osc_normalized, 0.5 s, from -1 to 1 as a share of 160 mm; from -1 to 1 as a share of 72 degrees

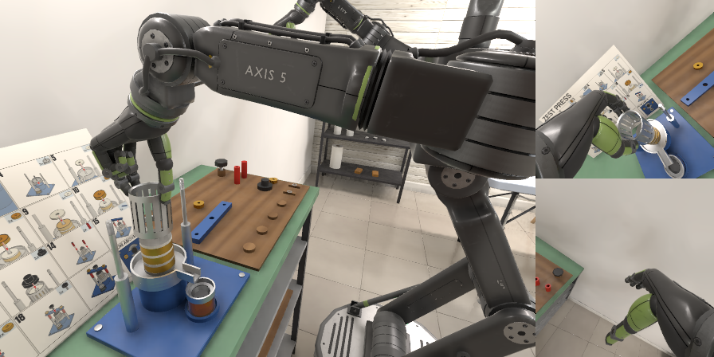R 547 -220 415, 0 0 -100, 100 0 0, 96, tips 15 -12 123, 21 106 124, 4 106 125, -13 107 122, -28 104 102. L 498 524 219, 0 0 -100, -100 9 0, 51, tips 15 -11 124, 24 -78 126, 7 -76 125, -10 -42 56, -22 -41 51. Base. Camera 193 816 416, 32 -85 -41, -93 -37 4

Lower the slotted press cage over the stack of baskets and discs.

[0.000, 0.000, 0.000, 0.000, 0.000, 0.000, -1.00, 0.000, 0.000, 0.000, 0.000, 0.000, 0.000, 0.000, 0.000, 0.000, 0.000, 0.000, 0.000, 0.000, 0.000, 0.000, -0.003, 0.016, -0.107, -0.022, 0.012, -0.001, 0.24, 0.000, 0.000, 0.000, 0.000, 0.000, 0.000, 0.000, 0.000, 0.000, 0.003, -0.009, -0.004, -0.002, -0.006, 0.000, 0.000, 0.000, 0.000]
